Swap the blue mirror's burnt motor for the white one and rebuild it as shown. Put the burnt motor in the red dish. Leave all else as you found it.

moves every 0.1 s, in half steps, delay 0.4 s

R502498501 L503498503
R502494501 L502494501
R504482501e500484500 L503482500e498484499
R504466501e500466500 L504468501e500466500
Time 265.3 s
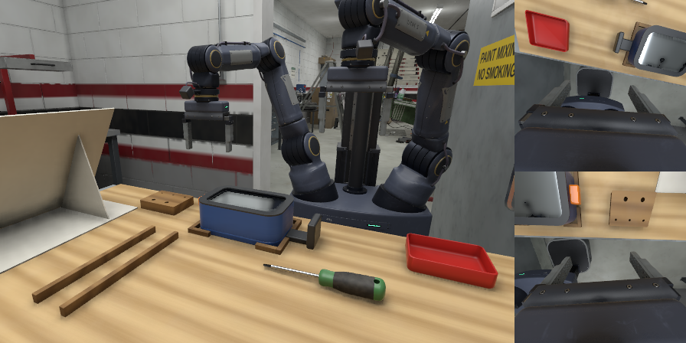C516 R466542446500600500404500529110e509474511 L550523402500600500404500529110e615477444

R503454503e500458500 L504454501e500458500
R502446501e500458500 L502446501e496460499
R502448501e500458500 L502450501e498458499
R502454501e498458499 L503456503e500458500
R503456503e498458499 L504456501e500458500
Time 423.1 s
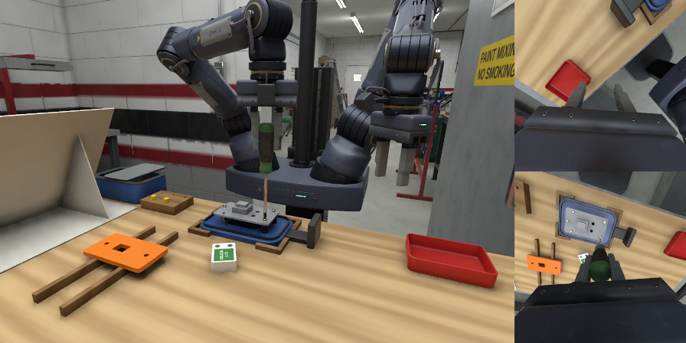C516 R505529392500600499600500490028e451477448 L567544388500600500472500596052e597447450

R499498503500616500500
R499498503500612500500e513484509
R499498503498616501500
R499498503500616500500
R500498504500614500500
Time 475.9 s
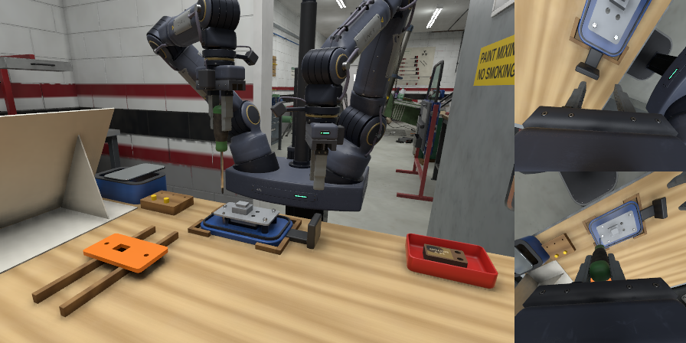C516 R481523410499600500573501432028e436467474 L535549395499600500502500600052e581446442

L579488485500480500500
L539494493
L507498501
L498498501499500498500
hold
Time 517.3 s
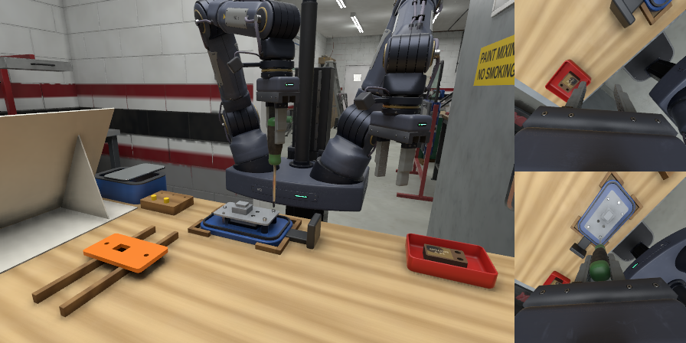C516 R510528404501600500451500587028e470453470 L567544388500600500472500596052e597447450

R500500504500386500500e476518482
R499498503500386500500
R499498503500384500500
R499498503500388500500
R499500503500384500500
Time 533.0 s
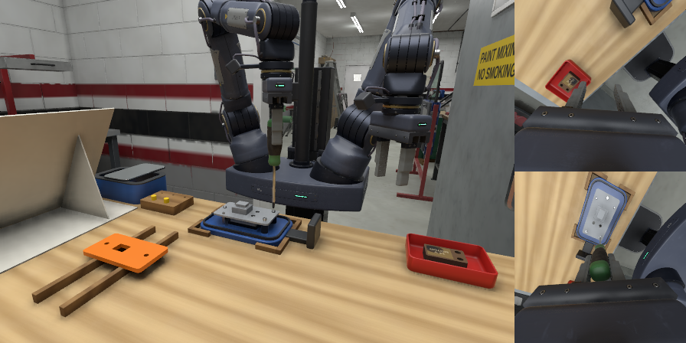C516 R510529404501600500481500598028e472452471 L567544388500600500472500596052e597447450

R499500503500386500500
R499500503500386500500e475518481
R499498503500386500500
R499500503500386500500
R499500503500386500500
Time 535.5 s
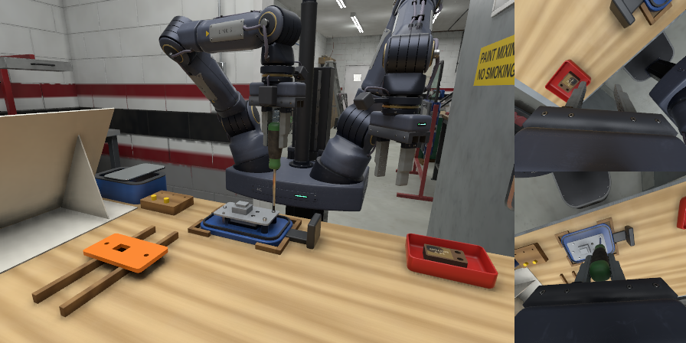C516 R510531404499600498576500435028e451470456 L567544388500600500472500596052e597447450

R499504503500606500500
R499504503502604499500e515488508
R499504503502604499500
R500504504500598500500
R500504504500566500500
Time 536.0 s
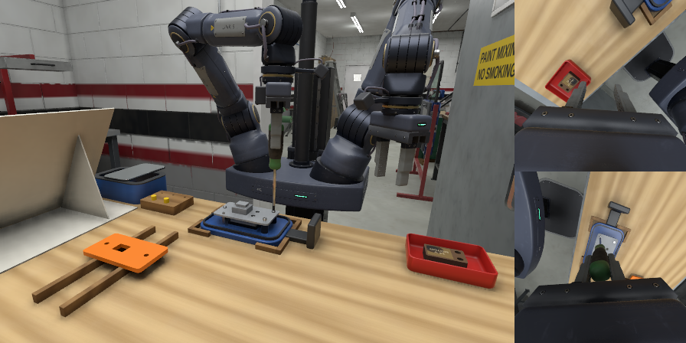C516 R510531404498600500489500401028e456464459 L567544388500600500472500596052e597447450

hold
hold
hold
R499472503502494499500
R498444501502480499500
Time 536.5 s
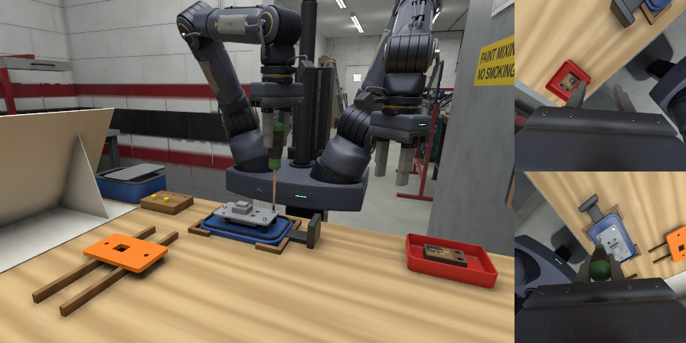C516 R510531404499600501420500440028e460460463 L567544388500600500472500596052e597447450

R497448495500446500500
R493480486500416500500
R491498480500402500500e482526471
R490498478500398500500e480528472
R489498481500400500500e484526475
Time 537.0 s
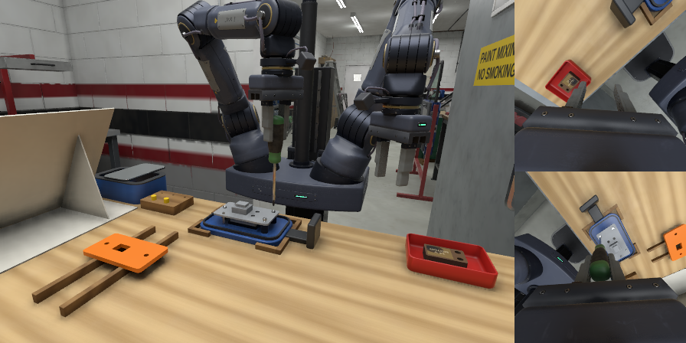C516 R510525404499600502423501436028e461460463 L567544388500600500472500596052e597447450

R491498480500400500500e486528476
R491500480499398498500
R491500480499398498500
R491498482498400501500
R491500482498404501500
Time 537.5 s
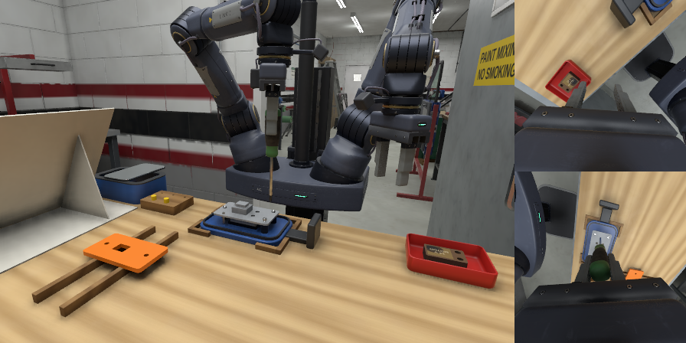C516 R508523398498600501500501400028e457465457 L567544388500600500472500596052e597446450

R495510489500438500500
R496518497
R499514503
R500504504500500500500
hold
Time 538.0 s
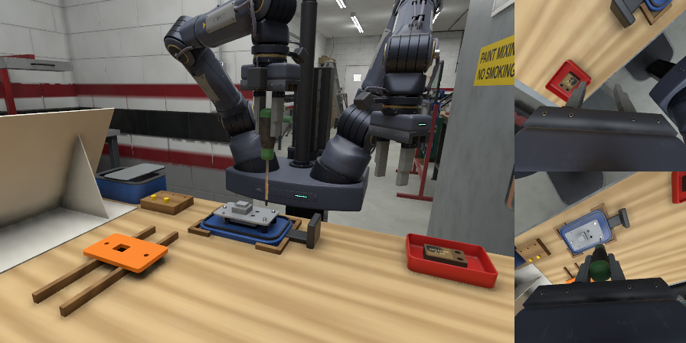C516 R505523393499600499580501440028e454472451 L567544388500600500472500596052e597447450

hold
R499498503
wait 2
R496508502498454501500e487518491
R496518500498416501500
R496522500499436498500
R499518503499486498500
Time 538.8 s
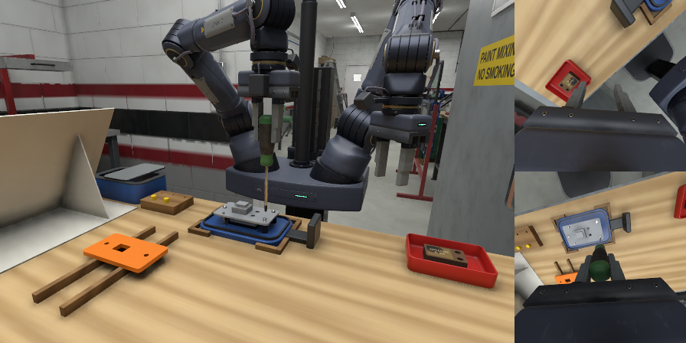C516 R505526392499600499585501448028e454473451 L567544388500600500472500596052e597447450

R500510504500544500500
R499504503498588501500
R498504501500610500500
R498504501500610500500e516484506
R498504501501612502500
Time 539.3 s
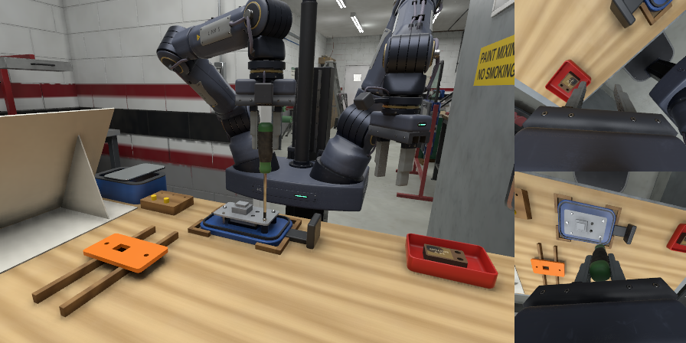C516 R505530392500600498599500484029e450477449 L567544388500600500472500596052e597447450

R499504503499612503500
R499504503499616503500
R499504503499612503500e517486508
R499504503500614500500
R499504503500612500500
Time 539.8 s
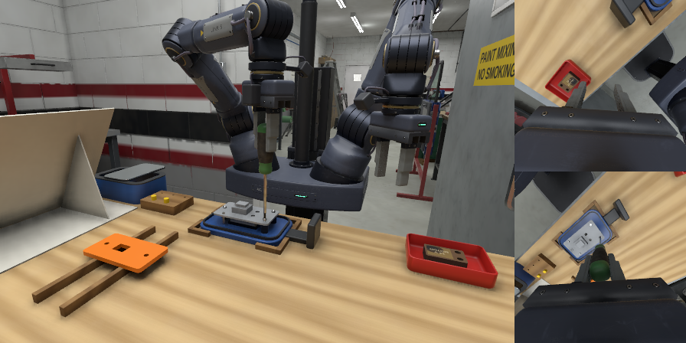C516 R504530392499600500548500412029e454472451 L567544388500600500472500596052e597447450

R499504503500614500500
R499504503501614502500
R499504503501614502500e517486508
R499504503501614502500
R499504503500614500500
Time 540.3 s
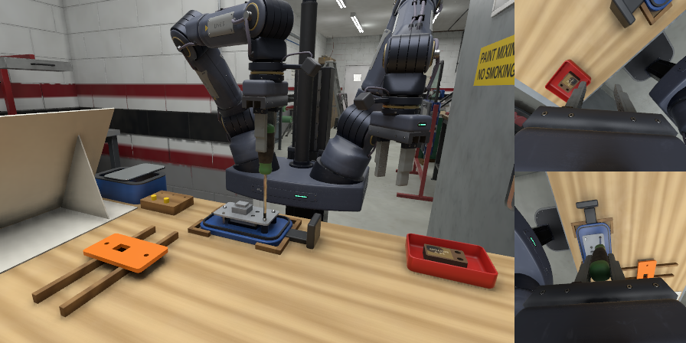C516 R504530392499600501448501415028e459467454 L567544388500600500472500596052e597447450

R499504503500612500500
R499504503500616500500
R502504504501614502500e518488509
R502504504501612502500
R499504503500612500500
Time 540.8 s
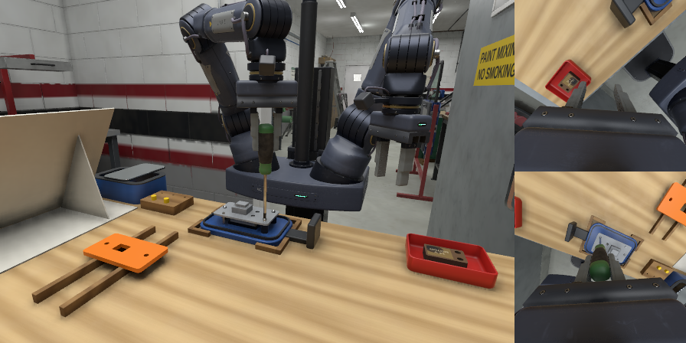C516 R505530392501600502400501502028e464463457 L567544388500600500472500596052e597447450

R499504503500616500500
R501504502500612500500
R501504502498612501500
R499504503498606501500e518492509
R499504503500566500500
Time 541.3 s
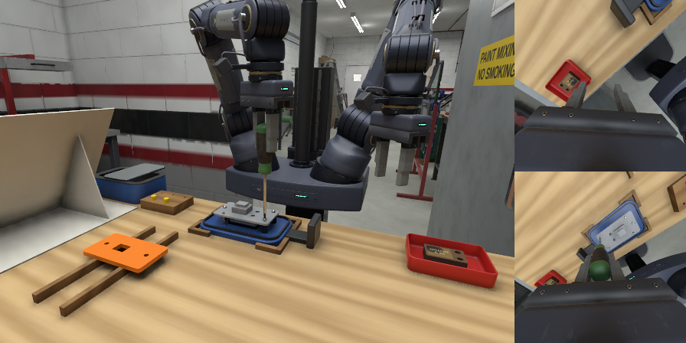C516 R505530392502600501452500588028e469459461 L567544388500600500472500596052e597447450

R498504501500526500500
hold
hold
R499494503498488501500
R499484503498472501500
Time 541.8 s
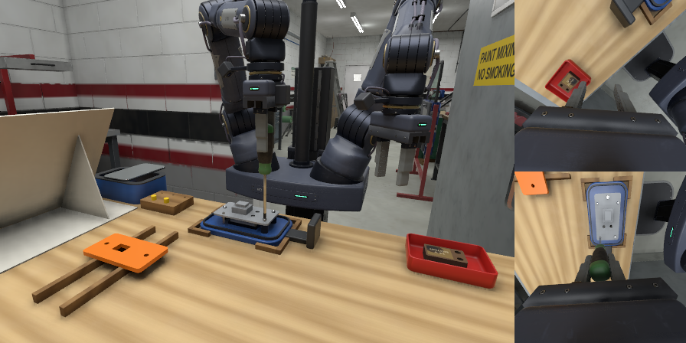C516 R505530392502600499538500592028e474456463 L567544388500600500472500596052e597447450

R499484503500438500500
R500492504500404500500
R501498502499390498500
R499498503500384500500
R499498503500386500500
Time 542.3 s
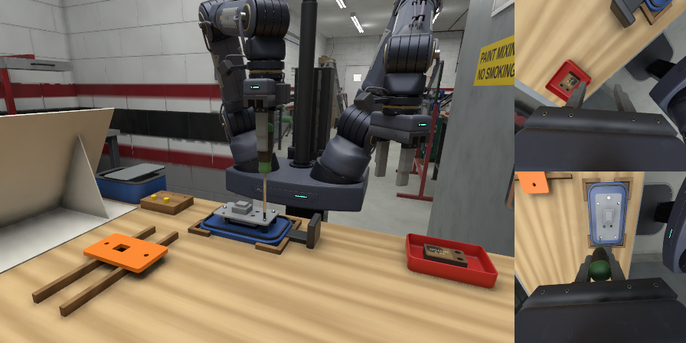C516 R505529392501600499531500595029e474456463 L567544388500600500472500596052e597447450

R500498504500388500500
R500500504500388500500e476518482
R499500503500386500500
R499500503500386500500
R499498503500386500500
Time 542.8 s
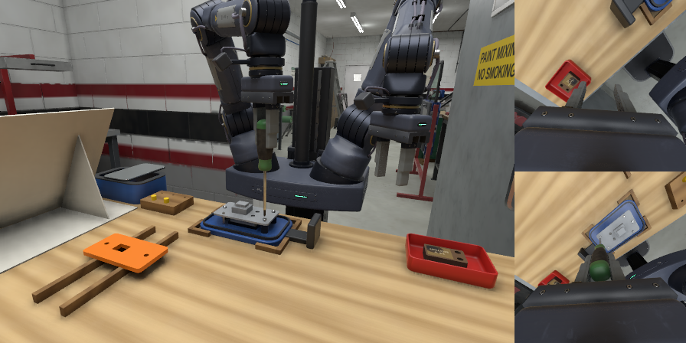C516 R505528392502600501437500578029e469459461 L567544388500600500472500596052e597447450

R499498503500384500500
R499498503500384500500
R499500503500386500500e480520485
R499500503501386502500
R499500503500386500500
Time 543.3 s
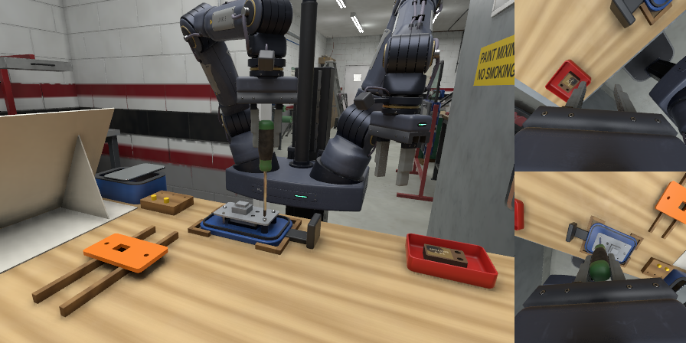C516 R505528392500600502401500483029e463463457 L567544388500600500472500596052e597447450

R499498503500384500500
R499498503500384500500e479522488
R501498502500384500500
R499500503500384500500
R499500503500384500500
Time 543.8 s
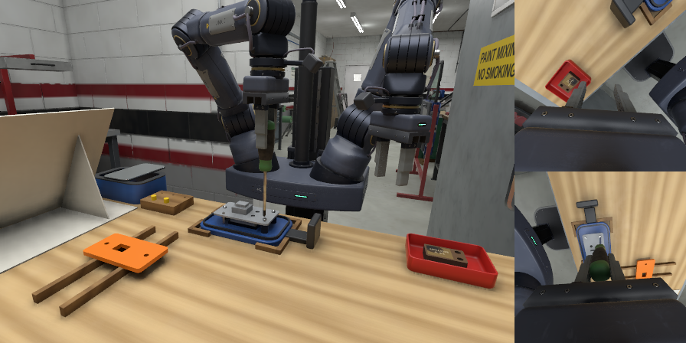C516 R505528392498600501467500406029e459467454 L567544388500600500472500596052e597447450

R499498503499388498500e481524487
R501500502499396498500
R499508503500440500500
R499514503500496500500
R501510502500552500500
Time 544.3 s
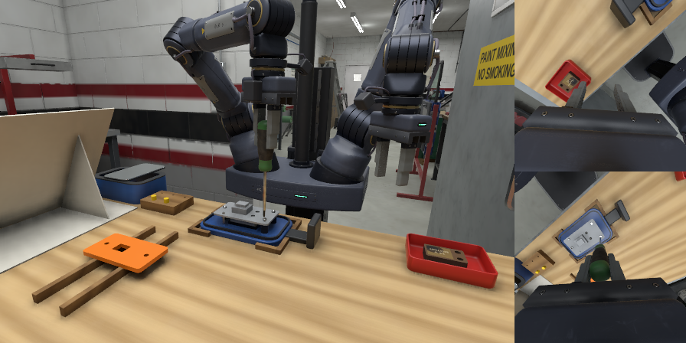C516 R504528392498600499568501427029e454473451 L567544388500600500472500596052e597447450

R499504503498594501500
R499504503498612501500e515484508
R499504503500616500500
R498504501500618500500
R499504503500616500500
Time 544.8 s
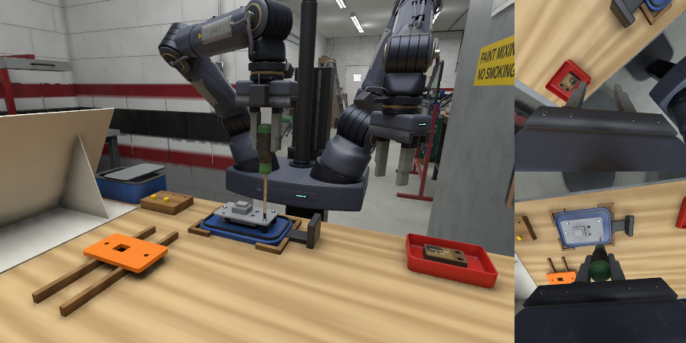C516 R505530392499600499587500451029e452475450 L567544388500600500472500596052e597446450

R499504503500620500500
R499504503501620502500e517484508
R501504502501618502500
R499504503500616500500
R499504503500616500500
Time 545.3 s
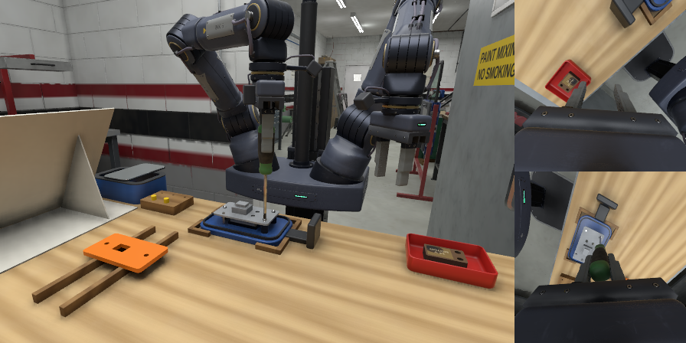C516 R504530392499600500501500400028e457470453 L567544388500600500472500596052e597447450

R499504503500620500500
R501504502501618502500e517488508
R499504503498618501500
R499504503498618501500
R499504503500620500500
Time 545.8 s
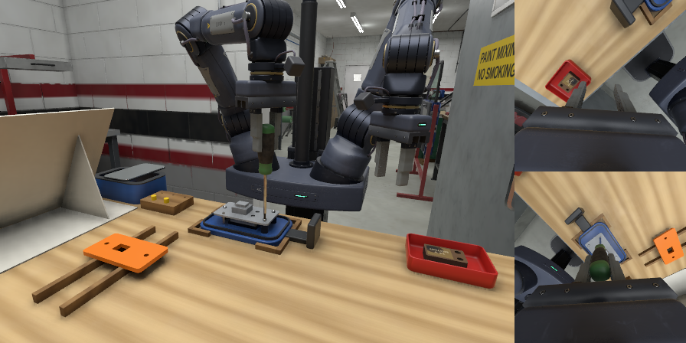C516 R504530392500600502412501453028e462465456 L567544388500600500472500596052e597447450

R501504502500618500500
R501504502500616500500
R499504503500616500500e518490509
R499504503500620500500
R499504503500620500500
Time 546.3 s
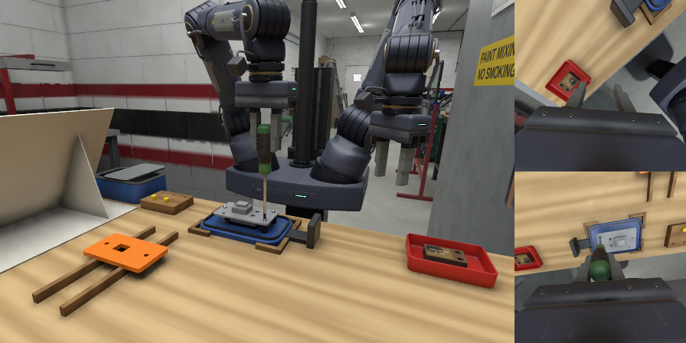C516 R505530392502600502418500557028e467460459 L567544388500600500472500596052e597447450

R501504502500612500500
R499504503498572501500
hold
hold
R498504501500502500500
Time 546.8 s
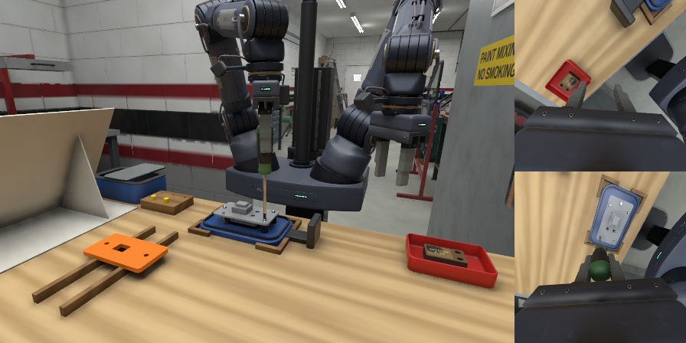C516 R505530392502600500510500599028e473457463 L567544388500600500472500596052e597447450

hold
R499502503500498500500
R499494503500488500500
R499484503500474500500
R499484503498438501500
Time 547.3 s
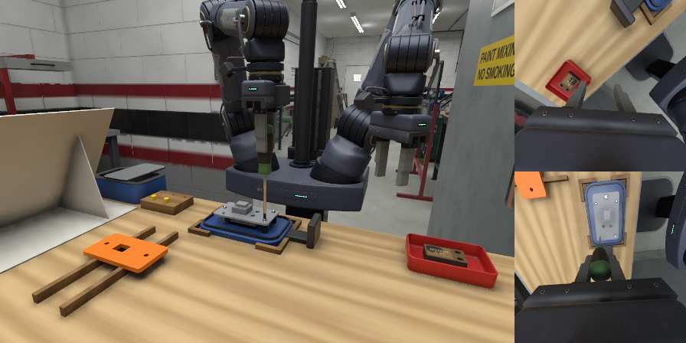C516 R505530392502600499540500591028e475456464 L567544388500600500472500596052e597447450

R499492503498404501500
R499498503500388500500e473516484
R499498503502384499500
R499498503500386500500
R499498503500386500500
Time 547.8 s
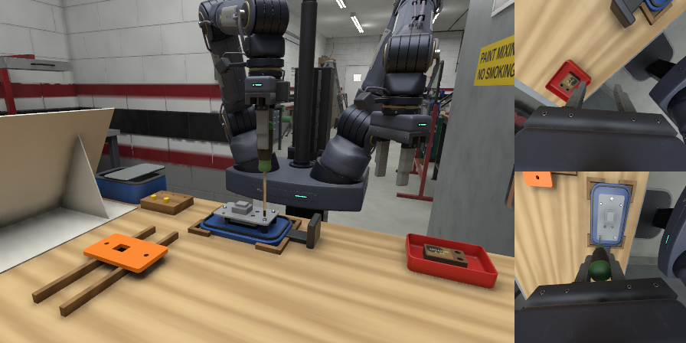C516 R505528392502600499517500599029e474456463 L567544388500600500472500596052e597447450

R500500504500386500500
R499500503500384500500
R499500503500384500500e477518484
R499498503500384500500
R499500503500384500500
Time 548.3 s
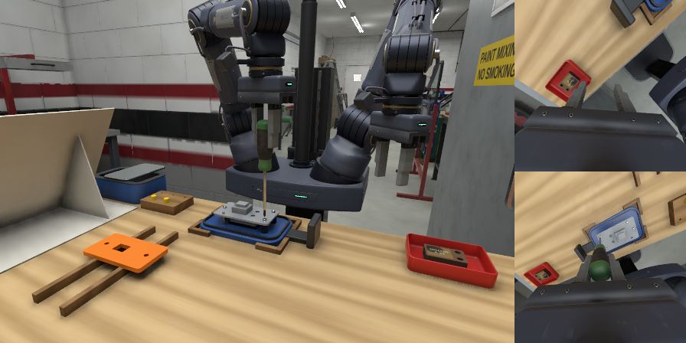C516 R505528392501600501423500564029e468460460 L567544388500600500472500596052e597447450

R499498503500386500500
R499498503500388500500
R499500503500388500500e480520485
R499500503500386500500
R499500503500384500500
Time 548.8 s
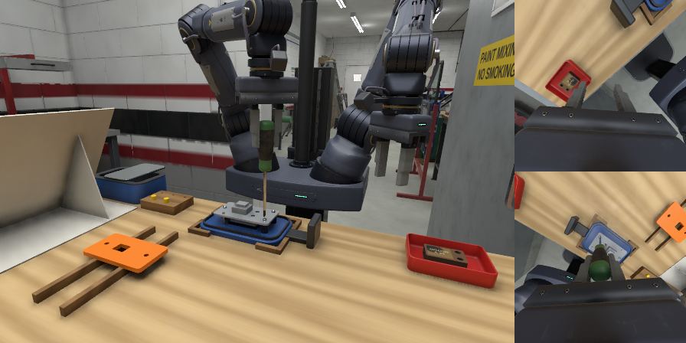C516 R504528392499600502408500462029e462464456 L567544388500600500472500596052e597447450

R499498503500384500500
R501498502500384500500e481522489
R501500502500384500500
R499500503500384500500
R499498503499386498500e480524490
